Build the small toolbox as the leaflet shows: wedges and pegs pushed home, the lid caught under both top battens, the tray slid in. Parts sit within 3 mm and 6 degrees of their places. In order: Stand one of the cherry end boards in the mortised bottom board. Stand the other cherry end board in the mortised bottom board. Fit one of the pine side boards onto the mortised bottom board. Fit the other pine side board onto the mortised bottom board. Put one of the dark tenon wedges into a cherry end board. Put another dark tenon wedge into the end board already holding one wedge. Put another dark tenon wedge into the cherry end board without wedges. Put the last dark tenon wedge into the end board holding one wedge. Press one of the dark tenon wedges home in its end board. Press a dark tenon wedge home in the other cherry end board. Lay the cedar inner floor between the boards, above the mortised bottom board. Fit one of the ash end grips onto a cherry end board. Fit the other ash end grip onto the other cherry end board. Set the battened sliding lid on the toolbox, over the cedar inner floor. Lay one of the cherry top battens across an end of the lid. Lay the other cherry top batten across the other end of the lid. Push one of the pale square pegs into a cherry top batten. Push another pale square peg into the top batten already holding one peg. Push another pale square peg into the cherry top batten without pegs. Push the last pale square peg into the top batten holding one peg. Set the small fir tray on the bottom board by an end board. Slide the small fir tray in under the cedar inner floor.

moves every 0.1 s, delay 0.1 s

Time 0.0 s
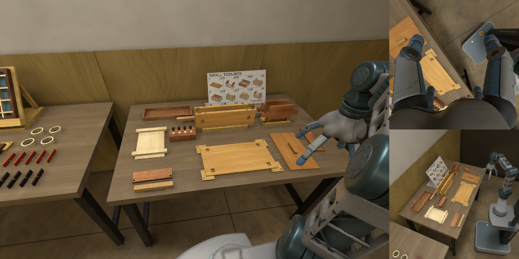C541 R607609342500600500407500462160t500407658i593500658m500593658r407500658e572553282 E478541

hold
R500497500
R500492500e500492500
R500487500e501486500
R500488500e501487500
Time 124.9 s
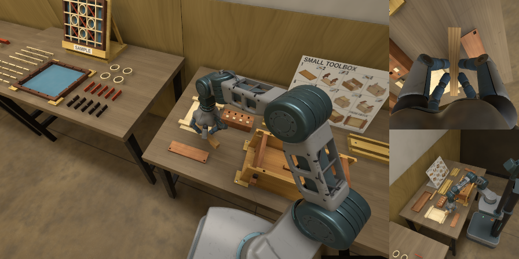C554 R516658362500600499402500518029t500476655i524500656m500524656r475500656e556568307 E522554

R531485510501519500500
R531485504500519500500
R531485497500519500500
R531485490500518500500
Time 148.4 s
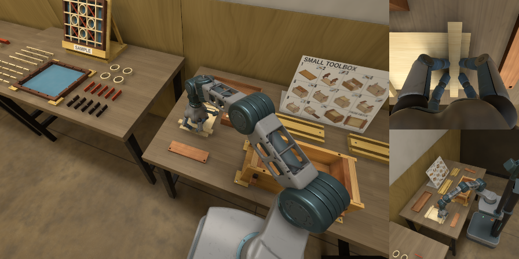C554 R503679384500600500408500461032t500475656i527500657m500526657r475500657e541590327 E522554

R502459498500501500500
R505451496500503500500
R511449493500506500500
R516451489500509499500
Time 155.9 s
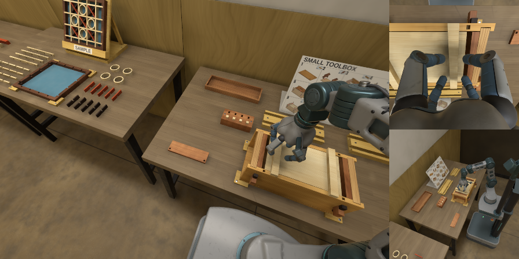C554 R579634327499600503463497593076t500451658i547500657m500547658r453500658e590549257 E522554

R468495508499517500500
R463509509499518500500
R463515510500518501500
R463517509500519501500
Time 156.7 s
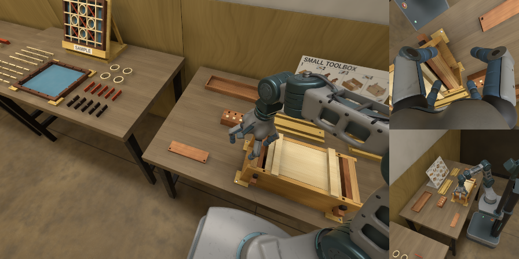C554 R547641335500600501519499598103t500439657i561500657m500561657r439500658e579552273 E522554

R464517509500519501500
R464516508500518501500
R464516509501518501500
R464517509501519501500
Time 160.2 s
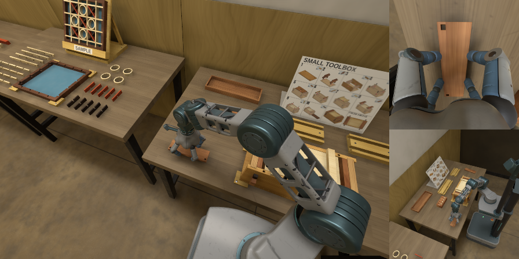C554 R498675349501600501588499547080t500451657i550500657m500550657r450500657e544578304 E522554

R535479518500482500500
R537480519500481499500e522492500
R536481517500481499500i470500492m500471492r530500492e522494498
R535481516500482500500
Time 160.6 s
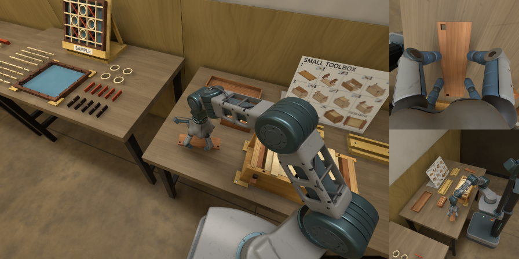C554 R511667356501600502574499567080t500450657i550500657m500550657r450500657e554573303 E522554

R535481514500482500500
R534481510500481500500
R532481506500481500500
R533481502500481499500
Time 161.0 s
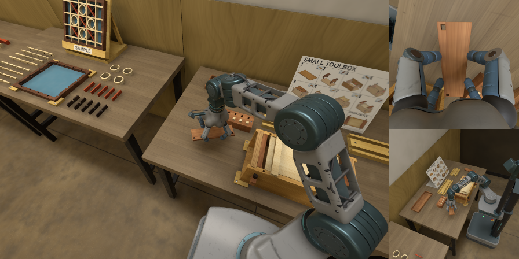C554 R526658361499600502553499585080t500451657i550500657m500550657r450500657e563569302 E522554

R532481498500481499500
R531481495500481500500
R530481490499481500500
R529481485499482499500
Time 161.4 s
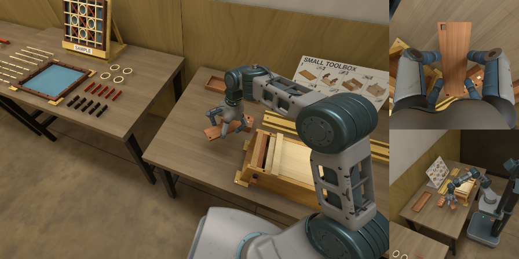C554 R541649359499600501523499597080t500451657i550500657m500550657r450500657e571563296 E522554

R527481480500482499500
R526481476500481500500r529499492
R526481473500481500500r529499492
R526481470500481500500i470499492r529499492
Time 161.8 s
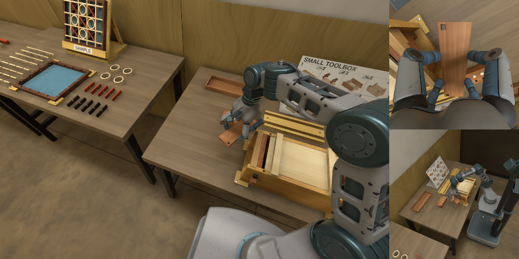C554 R551642351499600502498498600080t500451657i550500657m500550657r450500657e579557284 E522554

R525481468499481500500i470499492r529499492
R524483469499482499500
R522493473500483499500
R519504476500485500500
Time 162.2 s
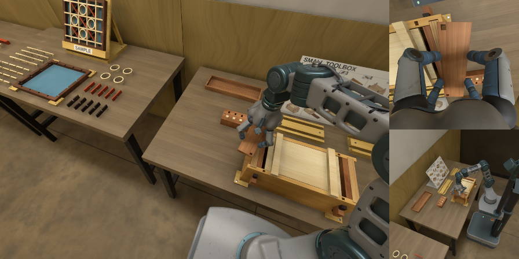C554 R562635338499600502471498596080t500451657i550500657m500550657r450500657e585552269 E522554

R512513485499491500500e503502488
R505517494
R501512499
R500504501500500500500
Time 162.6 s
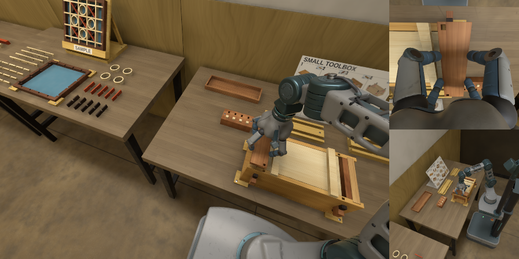C554 R566640332499600501460499592080t500451657i550500657m500550657r450500657e586552266 E522554

hold
hold
R500506500i470499491r529499492
R500512499
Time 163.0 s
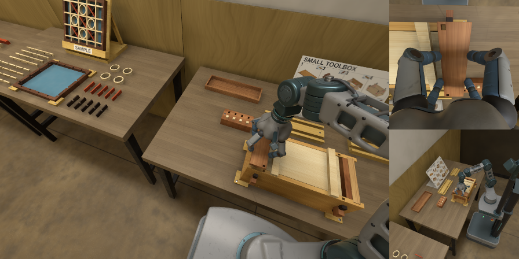C554 R566641333499600501460498592080t500451657i550500657m500550657r450500657e585552266 E522554

R500513499i470499491r529499492
R500511500t500514498i477499495m500478495r523499495
Rt500505499i492500499m500492499r508500499
R500502500t500499500i501500500m500501500r499500500
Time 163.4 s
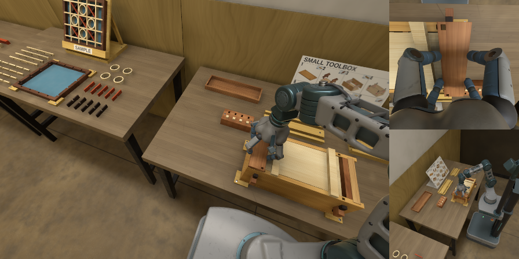C554 R566646332499600501460499592081t500450657i551500657m500550657r449500657e585553268 E522554

Rt500497500i503500500m500503500r497500500
Rt500496500i504500500m500504500r496500500
hold
hold
hold
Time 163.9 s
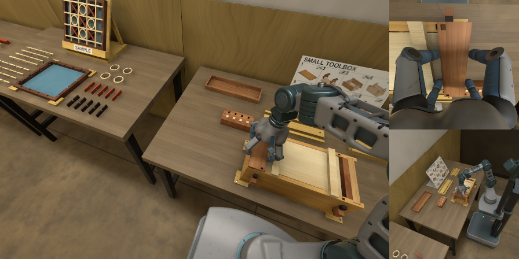C554 R566646332499600501460499592090t500446657i555500657m500554657r445500657e585553268 E522554

R500499500499500499500t500499500m500501500
R499498501497500494500r499500500
R498497502495501488500t500499501i501500500m500501500
R498496502494501485500
R498496501495500486500
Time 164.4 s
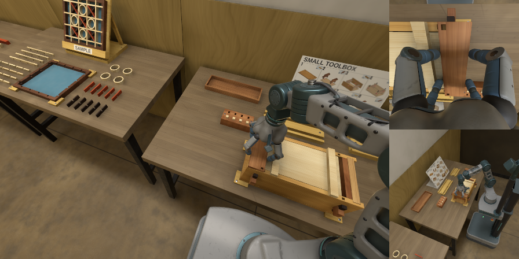C554 R566645333510599496461508592092t500444657i555500657m500555657r445500657e580554273 E522554

R501497499497500491500m500501500
R503499498
R504500497
R504500498
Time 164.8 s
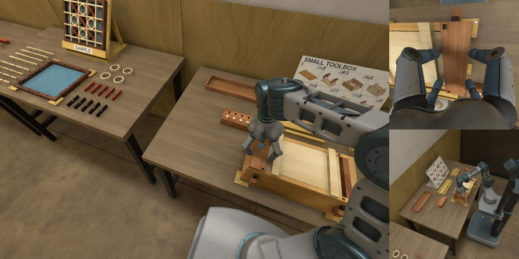C554 R567644332520598492462515591092t500444658i556500657m500556657r444500657e578554276 E522554

R503500499
R503500499
hold
hold
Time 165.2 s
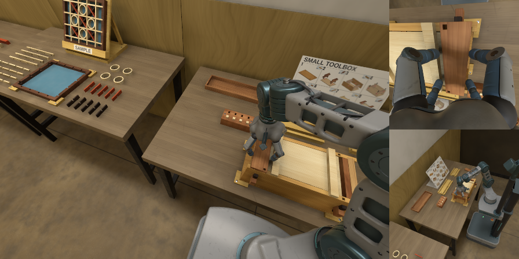C554 R569644332520598492462515591092t500444658i556500657m500556657r444500657e578554275 E522554

R498500501
R497500501
hold
hold
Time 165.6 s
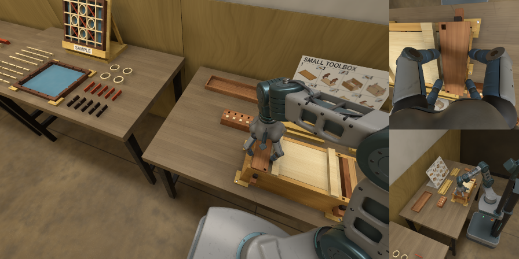C554 R568644332520598492462515591092t500444658i556500657m500556657r444500657e578554276 E522554

hold
R500488500
R501477500t500494500i506500500m500506500r494500500
R509471501501502502500
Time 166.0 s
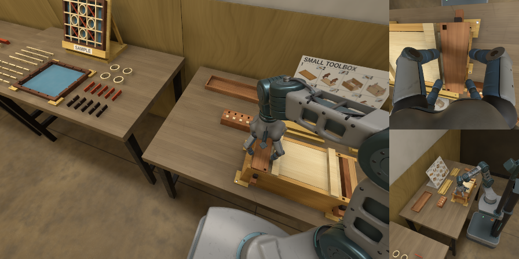C554 R568640332520598492462515591094t500443658i557500657m500557657r444500657e579553274 E522554

R520472503503505504500
R535479505504509506500m500502500
R546486506505512508500
R550489507505513510500
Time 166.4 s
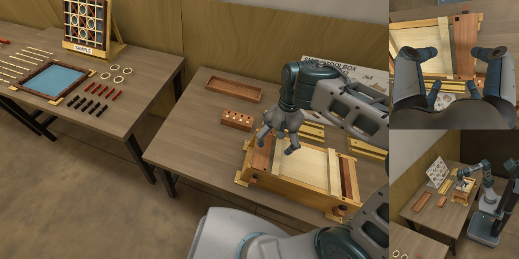C554 R581630334511599496473507596104t500439658i561500657m500561657r439500657e586551268 E522554

R547492506505512509500
R534503505503508507500
R519512503502505504500
R508511501
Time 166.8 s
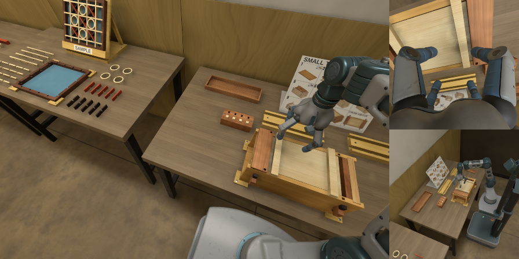C554 R596631336500600500485500599104t500439658i561500657m500561657r439500657e593552265 E522554

hold
hold
hold
B504500501
B514500502
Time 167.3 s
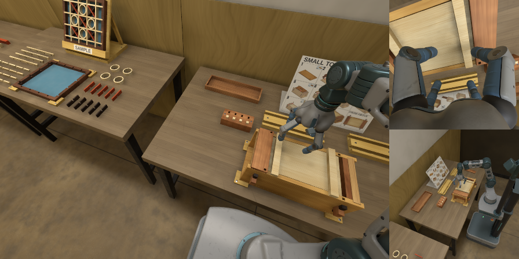C554 R596632336500600500486500599104t500439658i561500657m500561657r439500657e593552266 E522554

B523500503
B523500503
B512500501
B502500492
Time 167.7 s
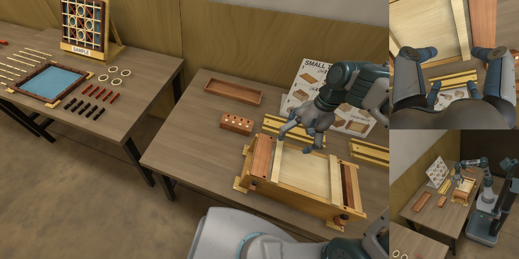C554 R596632336500600500485500599104t500439658i561500657m500561657r439500657e593552265 E522554

B498500477
B498500459
B499500446
R501500499 B499500437
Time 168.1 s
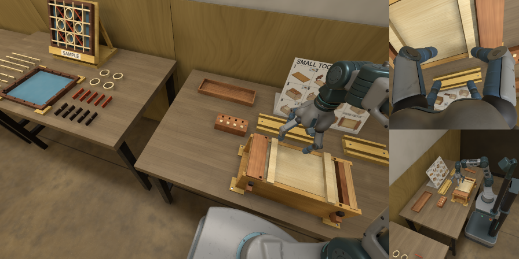C554 R596632336500600500485500599104t500439658i561500657m500561657r439500657e594552264 E522554

B498500433
B498500433
B499500437
B499500444
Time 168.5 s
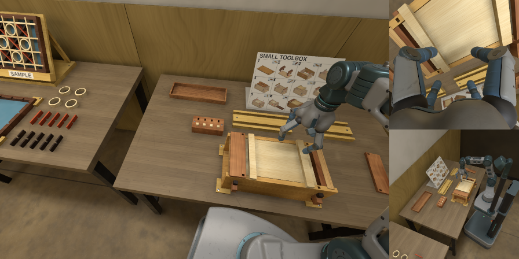C554 R596632336500600500486500599104t500439658i561500657m500561657r439500657e594552264 E522554

B499500455
B499500469
B499500486
R499500501
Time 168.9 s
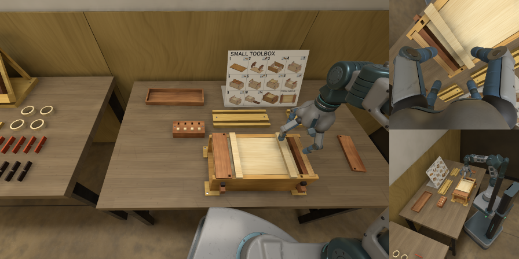C554 R596632336500600500486500599104t500439658i561500657m500561657r439500657e593552265 E522554

hold
hold
hold
hold
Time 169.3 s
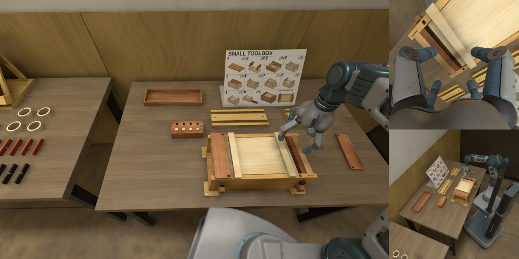C554 R596632336500600500486500599104t500439658i561500657m500561657r439500657e593552266 E522554

R508494501500499500500
R518491502500497500500
R530501503500495500500
R540514505500493500500
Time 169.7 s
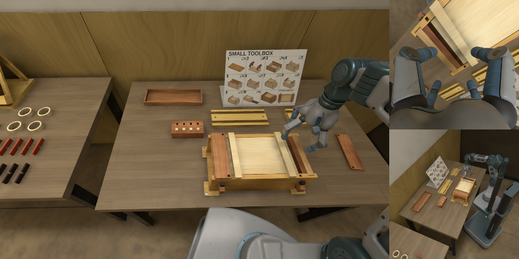C554 R601630337500600500482500598104t500439658i562500657m500561657r439500657e595552266 E522554

R546521506500493500500
R547522506500493500500
R546522506500492499500
R545522506500492499500
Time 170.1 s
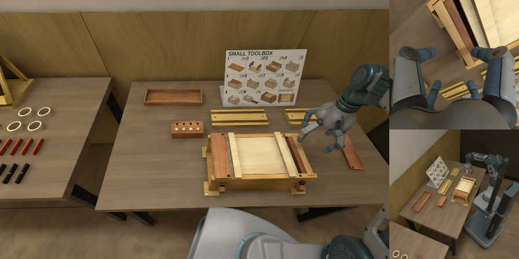C554 R621639339499600500472500596104t500439658i562500657m500561657r439500657e603557273 E522554

R546522507500493499500
R546521507501493499500
R546522506501493499500e523521515
R546522506500492499500
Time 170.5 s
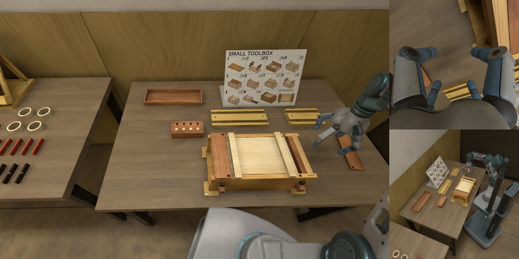C554 R640648342499600500461500592104t500439658i562500657m500561657r439500657e612564280 E522554

R546522506500492500500
R545522507501493500500
R545522507501493499500
R546521507500492499500
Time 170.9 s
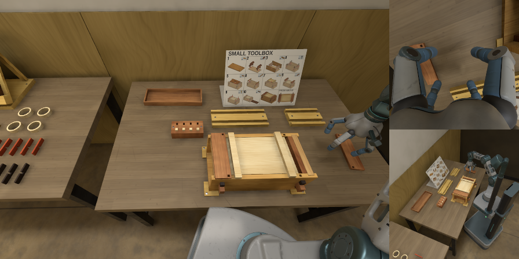C554 R660657345499600500451500587104t500439658i562500657m500561657r439500657e623575288 E522554

R546522508500492499500
R545522507501493499500
R541522506501494499500
R534522506500494499500
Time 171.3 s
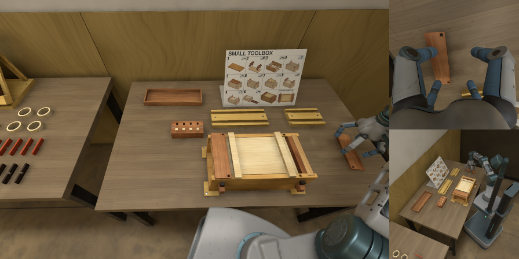C554 R680667347499600500441500581104t500439658i562500657m500561657r439500657e634590296 E522554

R521522505
R509518503
R503510501
hold
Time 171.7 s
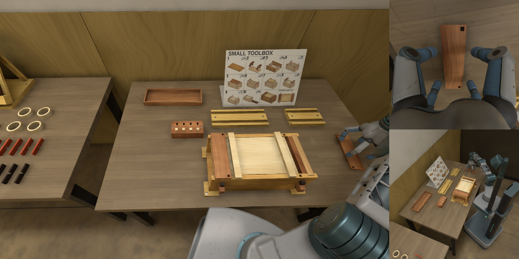C554 R688675348499600499438500578104t500439658i562500657m500561657r439500657e637598300 E522554

R500500501500499499500
hold
hold
R499508501
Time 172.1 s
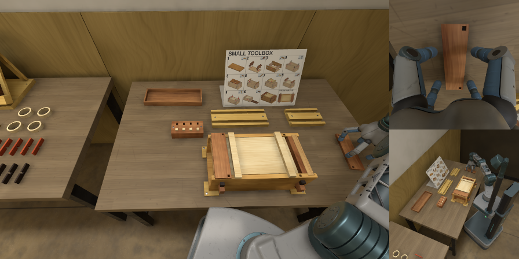C554 R688675348500600499437500578104t500439658i562500657m500561657r439500657e636598300 E522554

R499516501t500506500i494500500m500494500r506500500
R499518501t500512500i488500500m500488500r512500500e502512501
R500514500t500512500i488500500m500488500r512500500
R500508500t500503500i495500500m500495500r505500500
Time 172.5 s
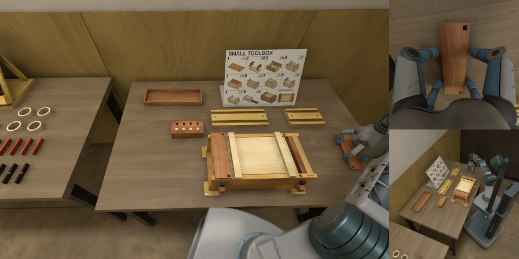C554 R688681349500600499437501578089t500446658i555500657m500554657r446500657e637602300 E522554

Rt500511498i481500497m500481497r519500497
Rt500522494i465500490m500465490r534500490
Rt500529491i456500484m500456484r543500484
Rt500526492i460500486m500460486r540500486
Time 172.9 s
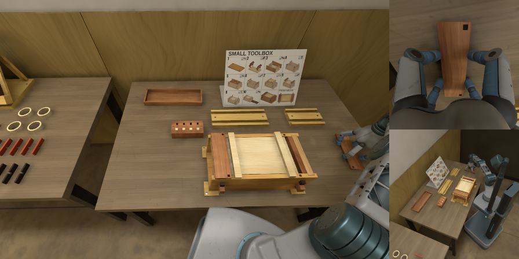C554 R688682349500600500437500578080t500451657i550500657m500550657r451500657e637602300 E522554

Rt500523494i464500488m500464488r536500488
R500499499t500519495i468500490m500468490r531500490
R499486499t500518496i470500491m500469491r530500491
R497471499500500500500t500517496i471500492m500471492r528500492
R488458497500499500500
